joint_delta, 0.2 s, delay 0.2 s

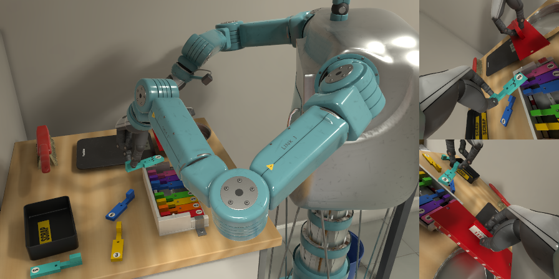R joints 81 29 -79 113 48 -78 59, 484 -38 105, 0 0 -100, 91 41 0, 8, tips 16 34 125, 24 57 125, 6 57 126. L joints 61 48 -48 114 59 -75 8, 512 191 124, 11 10 -99, -74 68 -1, 1, tips 15 -35 124, 16 -57 125, 6 -44 66. Torso joints 330. Base. Camera 233 975 641, 10 -86 -49, -99 -12 0

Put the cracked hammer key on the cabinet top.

R500500500500500500500492t501507498i500497499m500496498 L532412483386332428710499t500496499i501503499m500500500 B500500500
